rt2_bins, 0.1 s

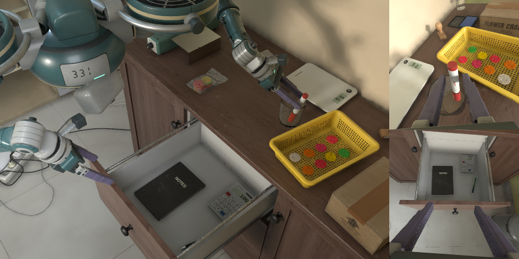R 357 -50 950, -7 53 -85, 98 17 3, 80. L 327 573 916, 49 61 -63, 71 -70 -12, 33. Camera 1005 -91 1757, -61 28 -74, 42 91 0

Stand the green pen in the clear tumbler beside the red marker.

0 128 128 128 128 128 128 0 128 128 128 128 128 128 151
